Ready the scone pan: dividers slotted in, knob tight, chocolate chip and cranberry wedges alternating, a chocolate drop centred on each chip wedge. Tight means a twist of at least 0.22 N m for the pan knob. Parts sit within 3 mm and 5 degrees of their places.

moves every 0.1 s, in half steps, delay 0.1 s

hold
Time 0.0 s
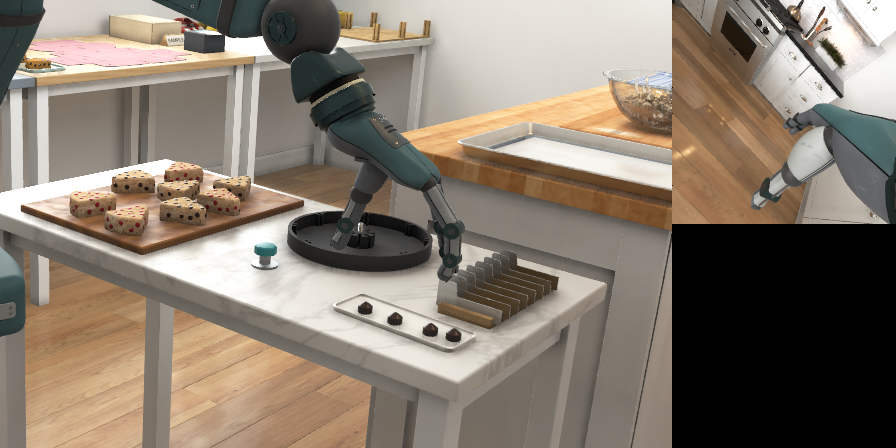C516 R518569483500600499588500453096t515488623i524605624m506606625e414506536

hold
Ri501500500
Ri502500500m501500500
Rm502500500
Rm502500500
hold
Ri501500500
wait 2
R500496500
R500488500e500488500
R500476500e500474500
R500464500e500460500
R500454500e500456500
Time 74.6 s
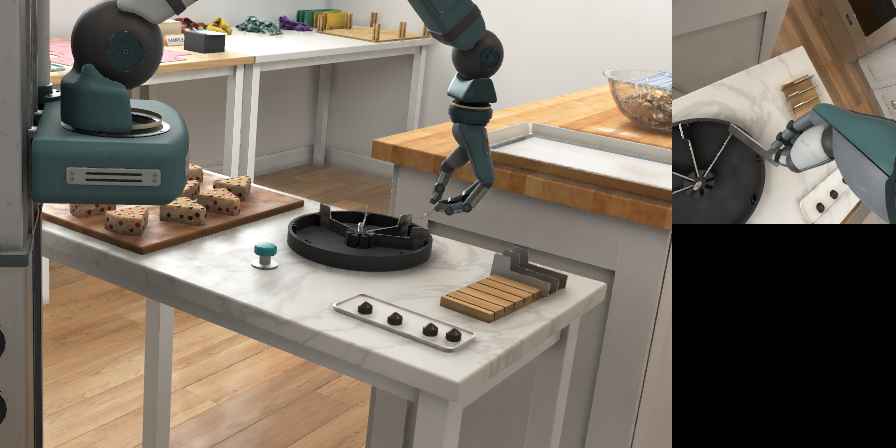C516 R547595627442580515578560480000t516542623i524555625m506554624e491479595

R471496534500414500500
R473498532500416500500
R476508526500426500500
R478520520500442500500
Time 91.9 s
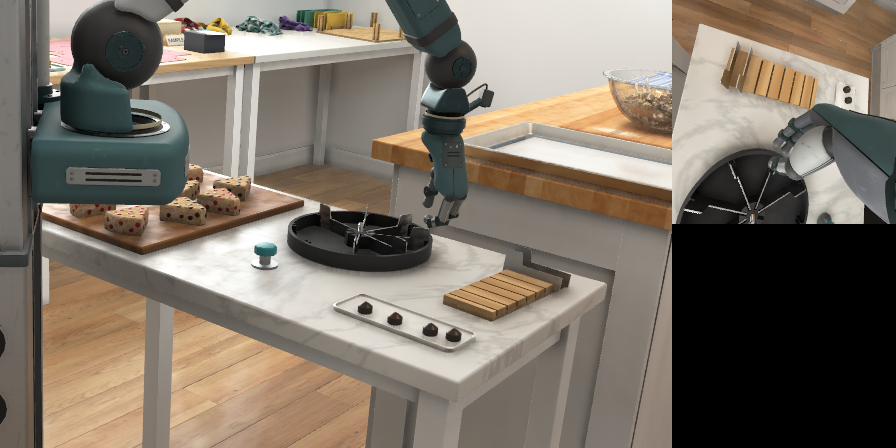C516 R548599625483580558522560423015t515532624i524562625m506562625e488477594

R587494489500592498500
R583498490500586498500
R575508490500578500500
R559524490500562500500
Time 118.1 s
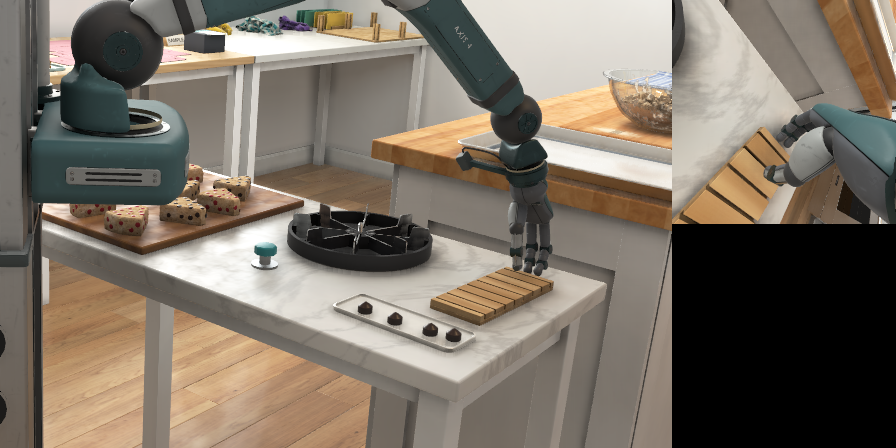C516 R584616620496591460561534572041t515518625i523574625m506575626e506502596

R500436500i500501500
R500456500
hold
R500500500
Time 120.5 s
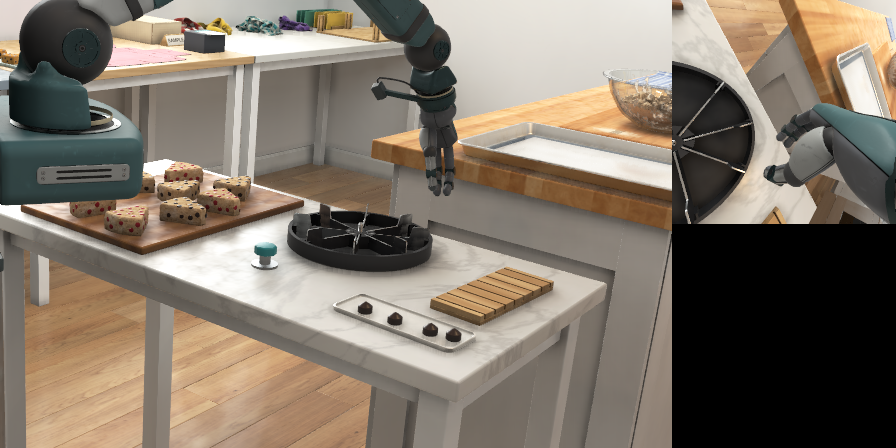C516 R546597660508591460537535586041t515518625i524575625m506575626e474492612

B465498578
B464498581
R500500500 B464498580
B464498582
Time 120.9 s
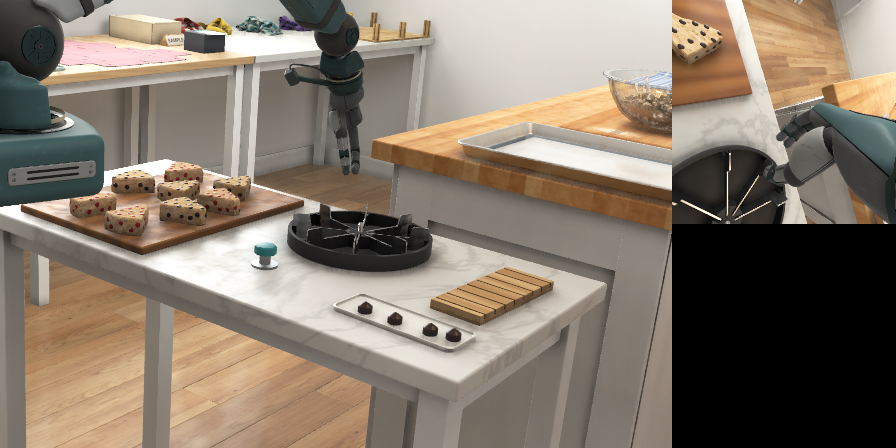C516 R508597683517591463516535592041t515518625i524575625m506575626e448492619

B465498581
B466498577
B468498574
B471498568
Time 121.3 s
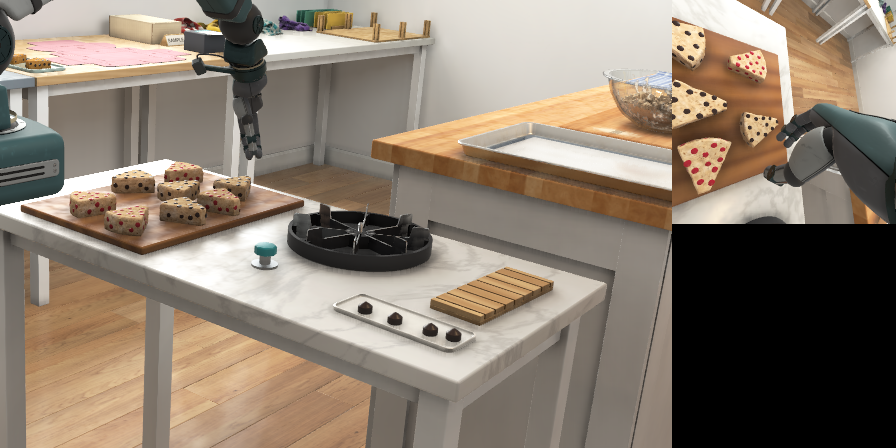C516 R464597696525591468494535594041t515518625i524575625m506575626e422492620

B474499562
R502500500 B477499554
B480499547
B483499540
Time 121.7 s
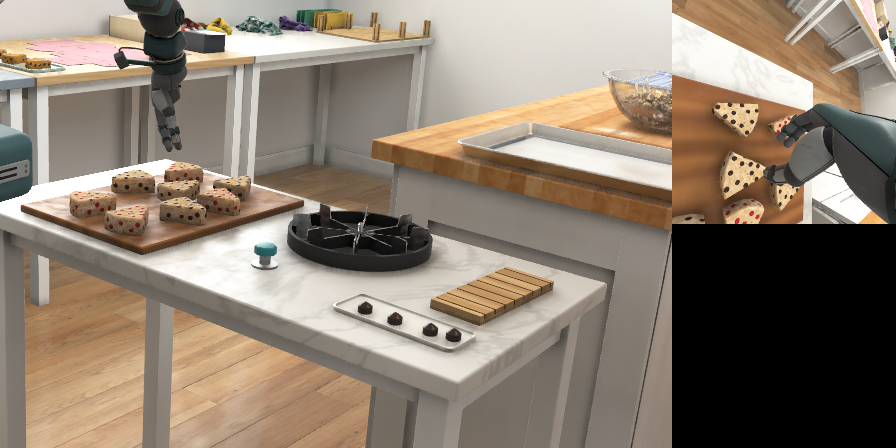C516 R430597699530591473477535591041t515518625i524575625m506575626e401492616

B487500530
R502500500 B492500521
B496500512
R504502500
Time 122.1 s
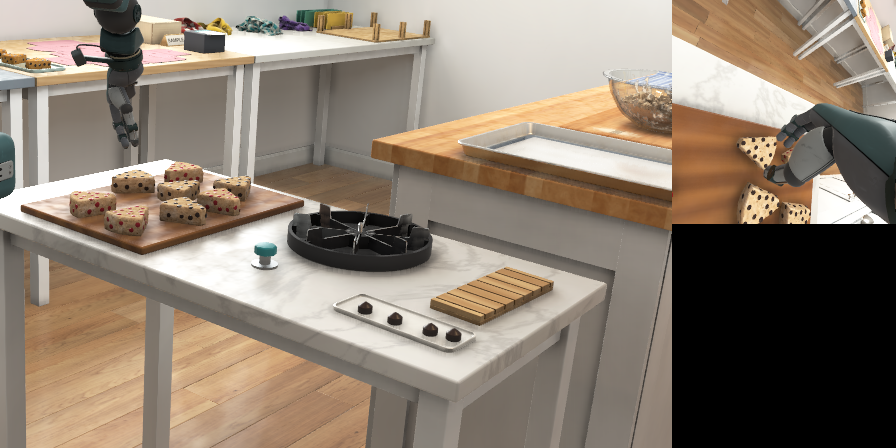C516 R413597698533591476469534589041t515518625i524575625m506575626e392492613

hold
hold
R535500461504518502500t500498500i500502500m500502500 B500500500
R570500421510536505500i500503500m500503500
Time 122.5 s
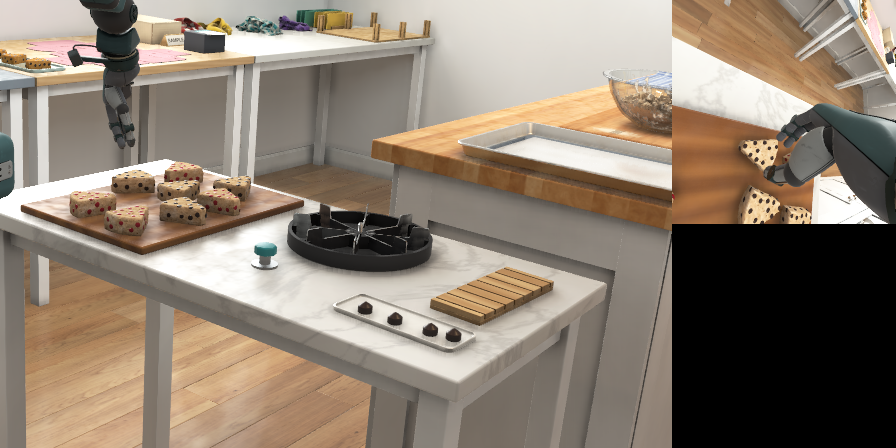C516 R412597698533591476469535588041t515518625i524575625m506575626e391492613

R590498399514546507500
R590498399514546507500
R588502400512548507500t500499500
R590500401512548507500
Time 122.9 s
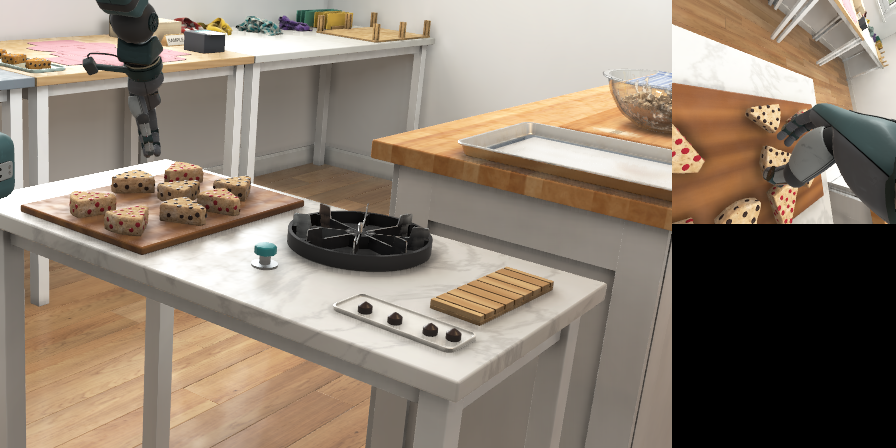C516 R427597680522595476494526596046t515517625i524577625m506578626e398481603

R592500399514548507500
R592500399514550505500
R590502397514550505500
R592502397514550505500
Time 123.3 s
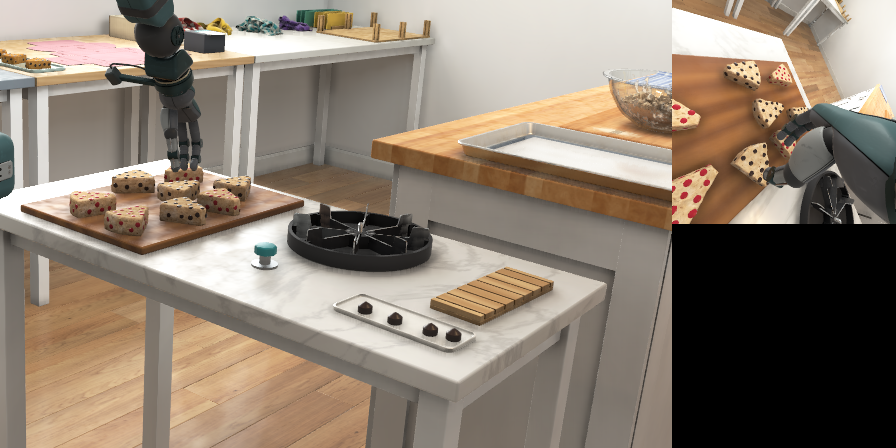C516 R444597660509597480527517595046t515516625i524578625m506578626e406474592

R592500395514550503500
R592500395516552503500
R590500395516552503500
R590504395516552503500
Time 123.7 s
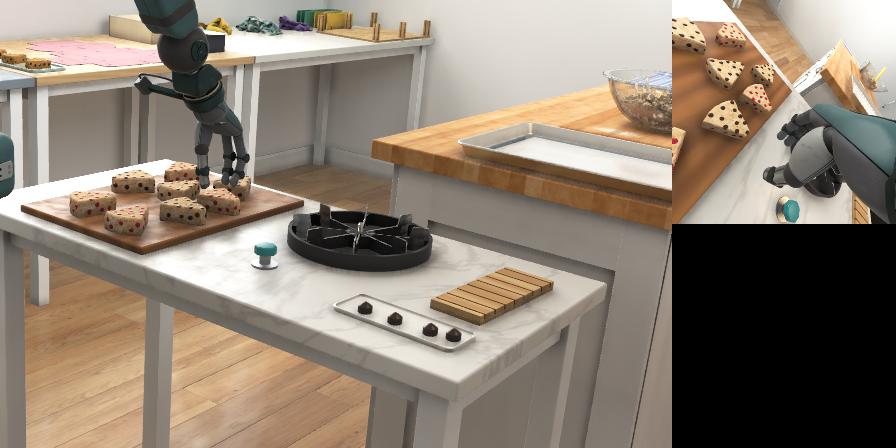C516 R462598640500599489559509580046t515516625i524578625m506578626e413471582

R586508400516548501500
R577514410514542499500
R560528428510532499500
R544540447506524500500
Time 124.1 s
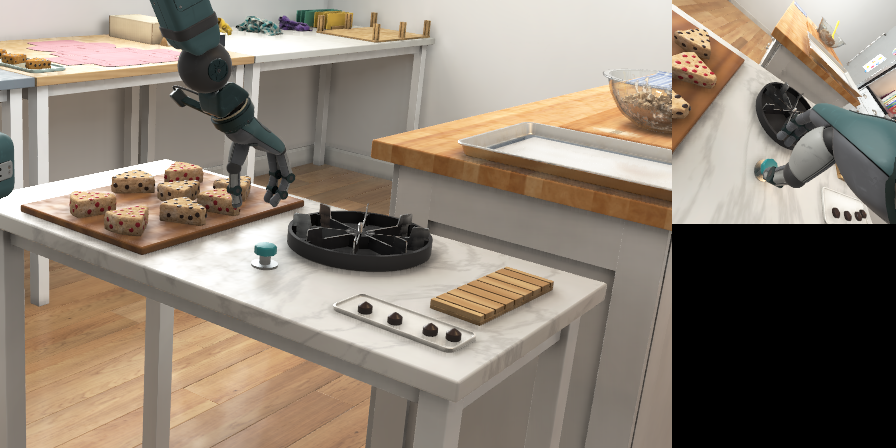C516 R478599621497600501583502556046t515516625i524578625m506578626e420471574

R524530472504512500500
R511512487
hold
R500500498
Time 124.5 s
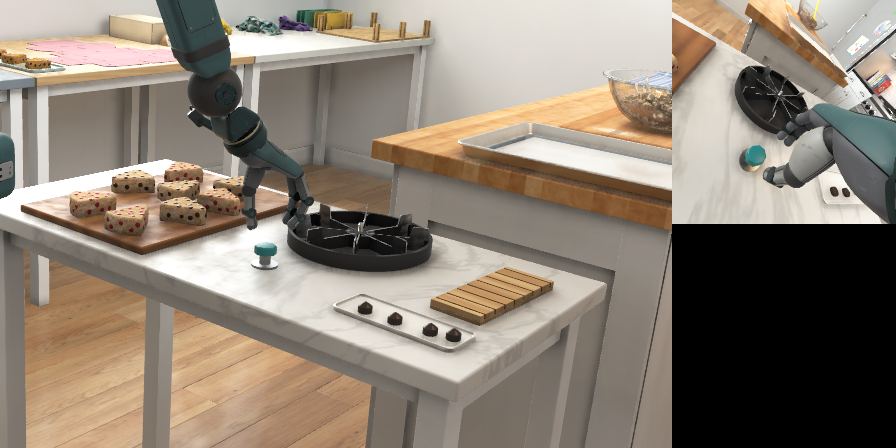C516 R483605614497600505589500546046t515516625i524578625m506578626e425475573

R500504502500500500500
R495518510502502502500
R493532517506504502500
R492540521
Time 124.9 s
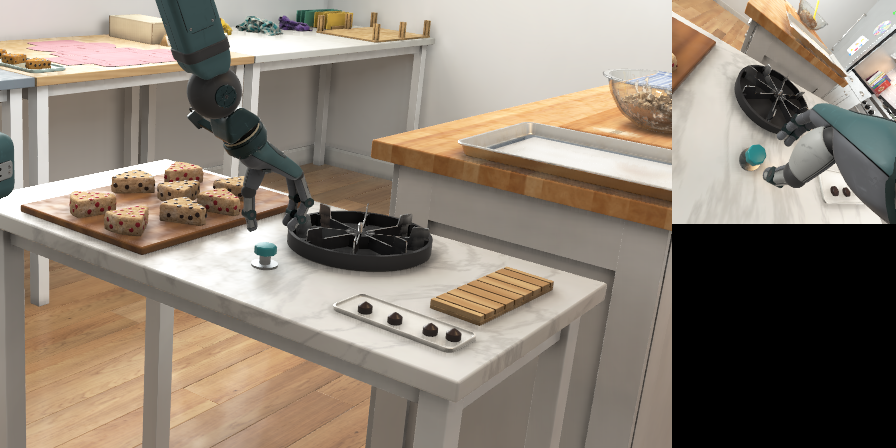C516 R483606615497600505589500546046t515516625i524578625m506578626e426475574

R493538517504502502500
R495534510
R498532504
R498522500
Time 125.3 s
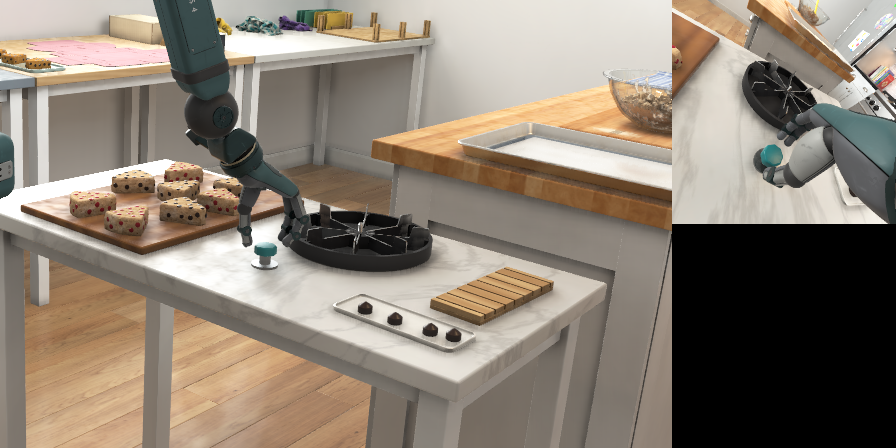C516 R482614618495600508590501544046t515516625i524578625m506578626e430481578

hold
hold
R500498500
hold
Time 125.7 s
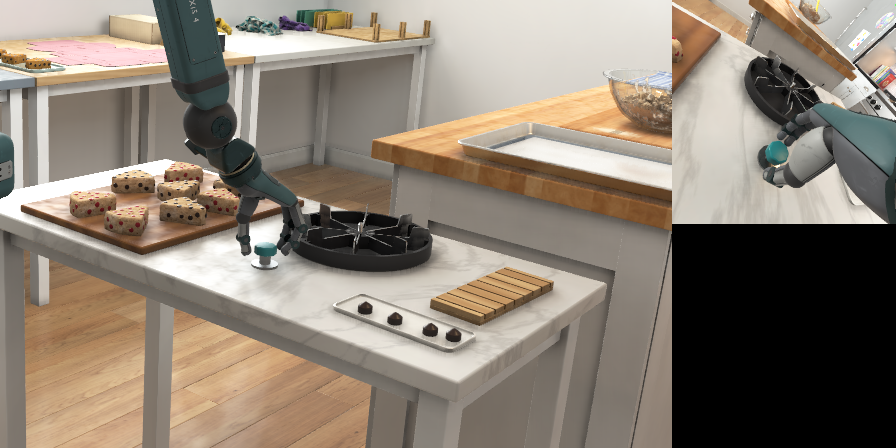C516 R481616618495600508590500544046t515516625i524578625m506578626e431483579

hold
R500500500t500512500i500488500m500488500
hold
Rt500512500i500487500m500487500
Rt500501499i500499499m500499499
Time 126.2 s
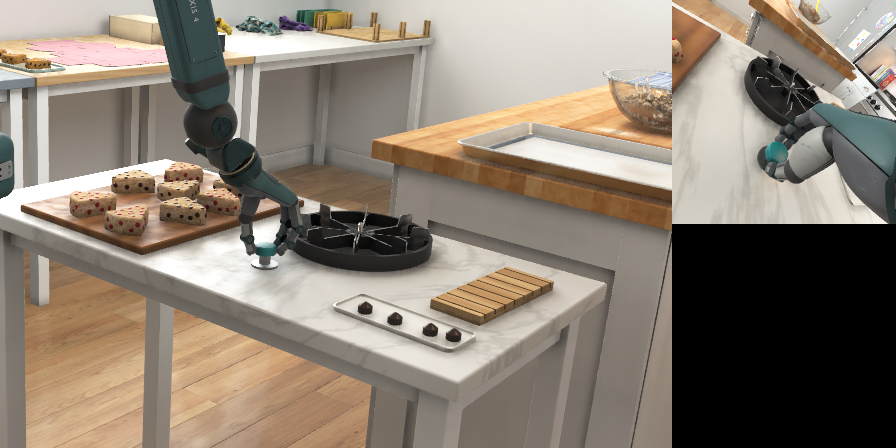C516 R482616618495600508590500544028t515525625i524568626m506568626e431483579

Rt501506498i499498499m500499498
Rt502513496i499495498m500497497
Rt502515496i499493498m500495498
Rt501514496i499491498m500493498
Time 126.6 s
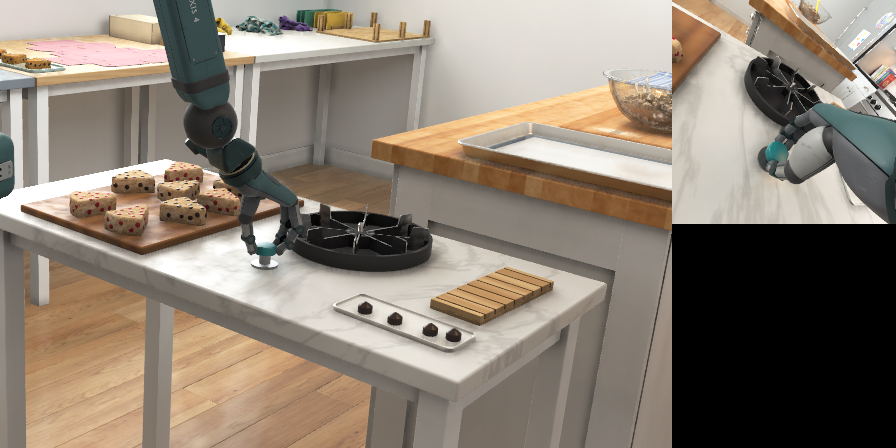C516 R482616618495600508590500544026t515527624i524568625m506568625e431483579

R500496500
R500488500t501513497
R504470502
R508446507
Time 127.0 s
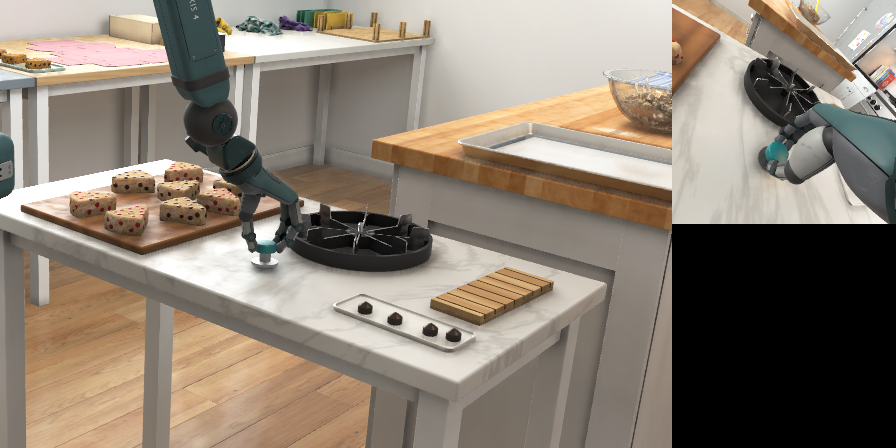C516 R482615618495600508590501544026t515527624i524568625m506567625e431482578

R523436518
R540444533
R560462551500498500500
R577476564
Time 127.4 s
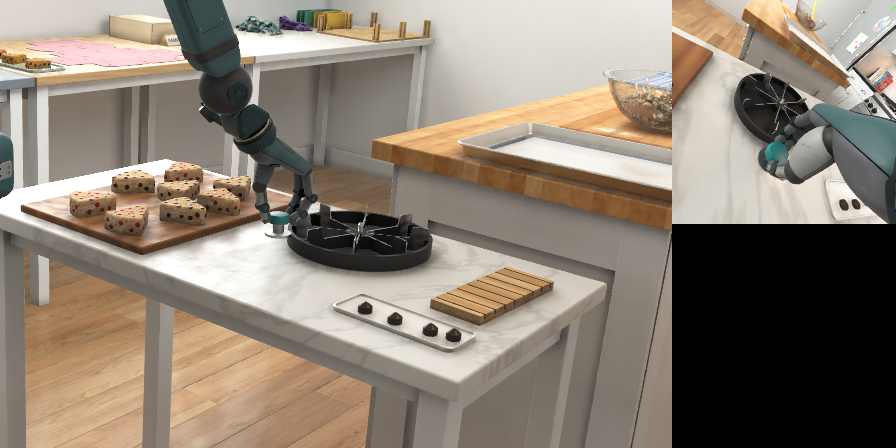C516 R487603623495600508589500545026t515526624i524567625m506567625e426477576

R587484571
R589486573500498498500
R587490571
R583494569
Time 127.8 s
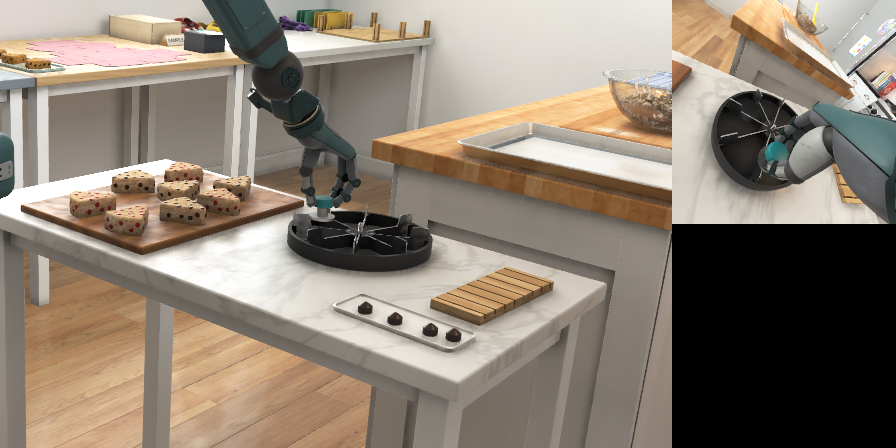C516 R505600637495600508589501546026t515526624i524567625m506567625e431484580

R570506557
R555522544502500498500
R534526529
R515516513
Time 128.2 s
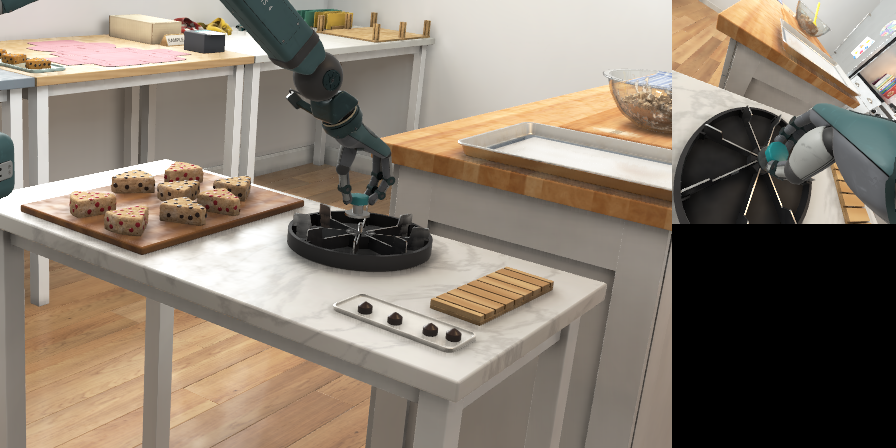C516 R519603648495600508589501546026t515526624i524567625m506567625e438497586

hold
hold
hold
R500506500
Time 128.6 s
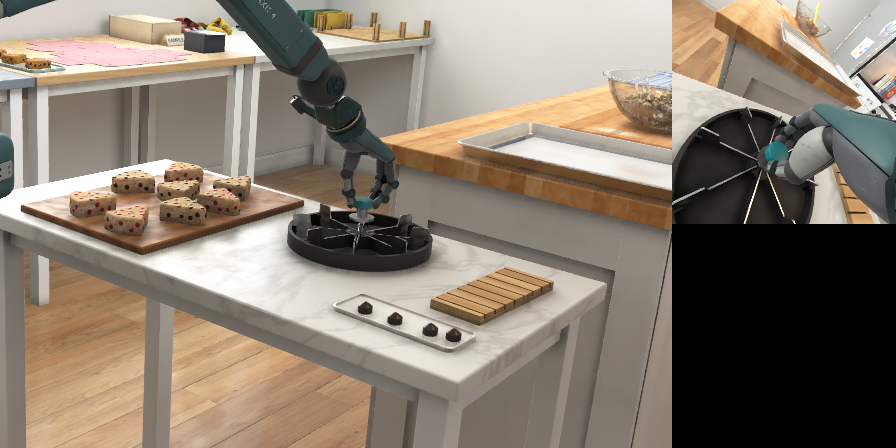C516 R520604649496600509589500546026t515526624i524567625m506567625e439500587

R498510498
R498512498
R500510500
R500506500
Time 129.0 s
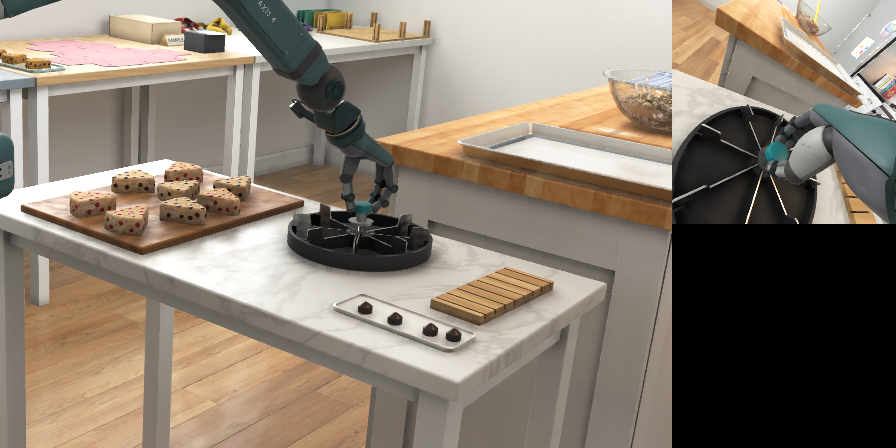C516 R519606649496600509589500546026t515526624i524567625m506567625e440501587

hold
hold
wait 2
R500504500t501514496m500495499
R500508500
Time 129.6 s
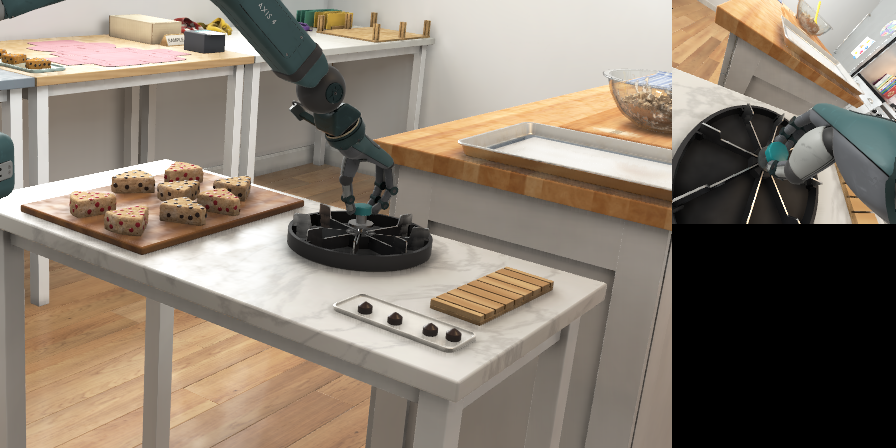C516 R519606649496600509589500546026t515526624i524567625m506567625e440502587

R500510500
R500508500
hold
hold
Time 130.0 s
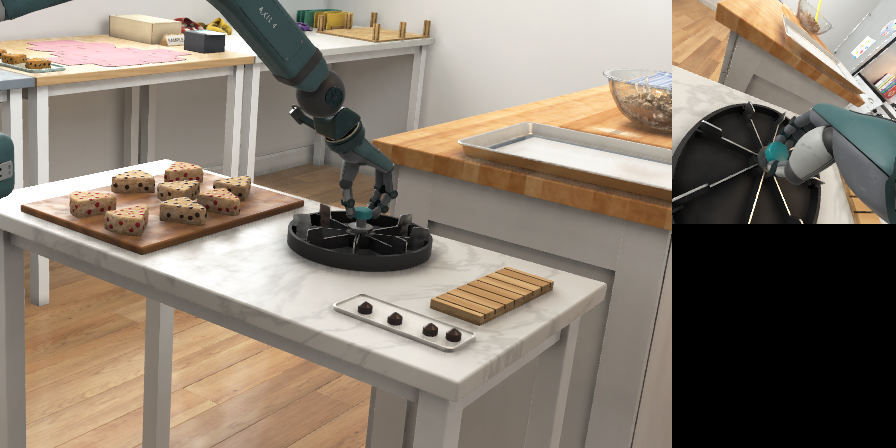C516 R519608649496600509589500546026t515527624i524567625m506567625e440503587

hold
Rt501507499i500496499m500497499
Rt500499500i500499500m500499500
Rt500498500i500502500m500502500
Rt500496500i500505500m500505500
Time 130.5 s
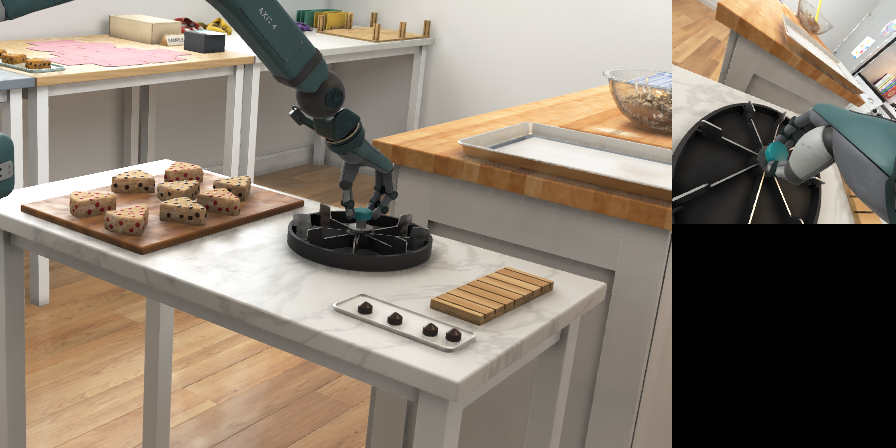C516 R519608649496600509589500546027t515526624i524568625m506567625e440503587

Rt500491500i500510500m500511500
hold
Rm500506500
hold
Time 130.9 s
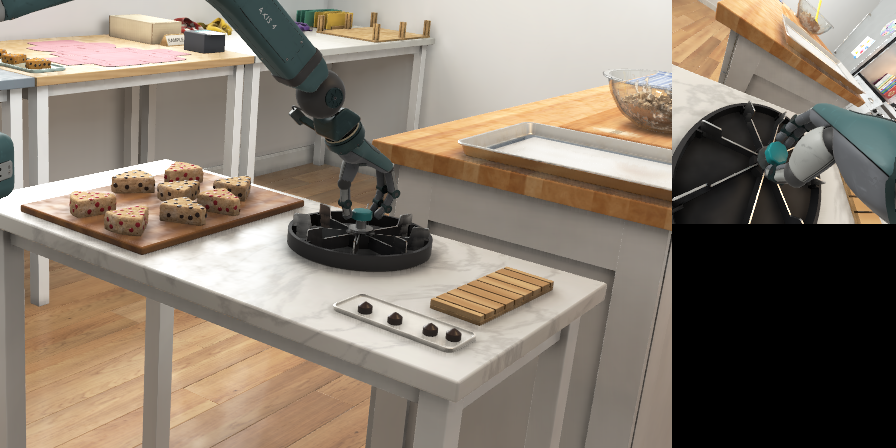C516 R519608649496600509589500546043t514518624i524576626m506576626e440503587

Rt501499500
hold
R500500502499492490500
R498496504498478472500
R496496504498476468500
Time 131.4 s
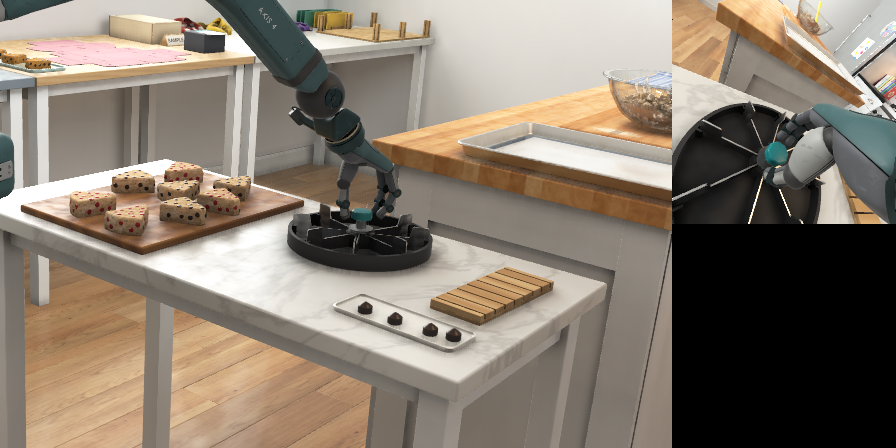C516 R520608649498600509588498548047t515516624i524578626m506578625e440503587

R498496502499486482500
hold
hold
R498500500500500500500
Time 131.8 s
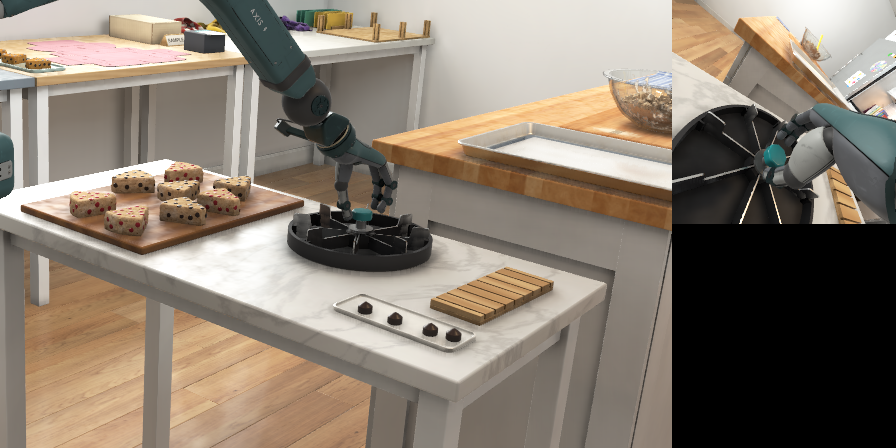C516 R520607650511599508581486558047t515516624i524578626m506578625e439501587

hold
R500500500
R504500502
R510502505
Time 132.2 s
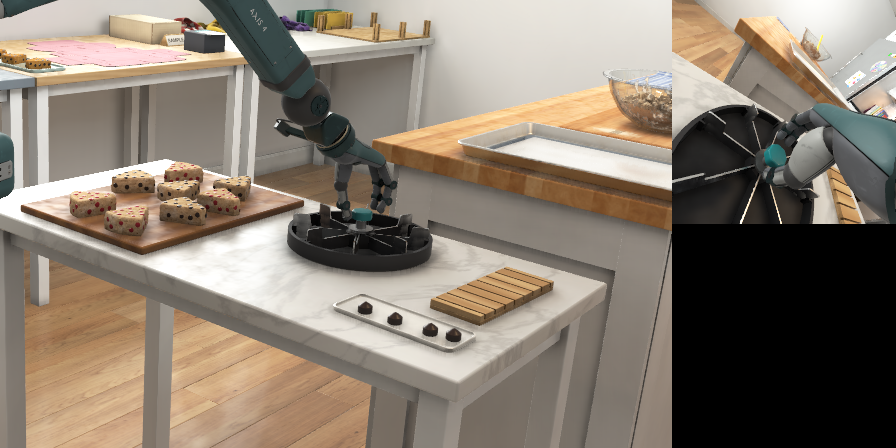C516 R520607650511599508581486558047t515516624i524578626m506578625e439501587

R513502515
R510500527500498500500
R510498533500496500500
R512500531t501505500
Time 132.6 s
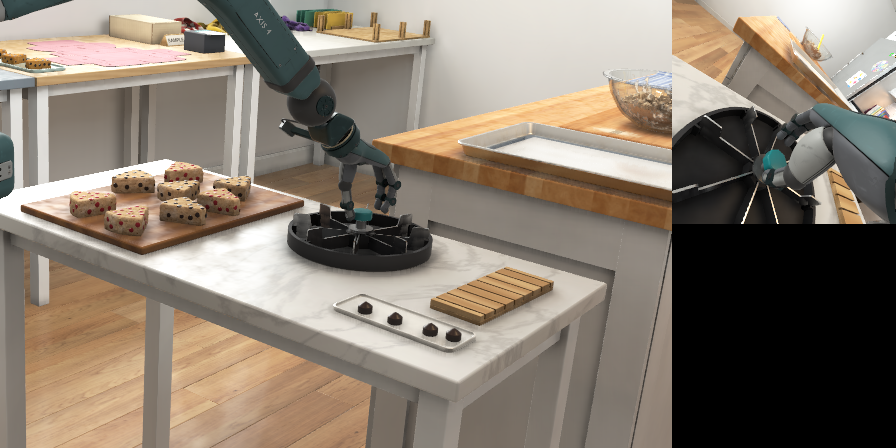C516 R521608652511599508580486558052t514511624i524578626m506578625e440504588

R518500523t501509500
R525502516t500513500
R530502506t497515500
R530502496500502498500t493516500
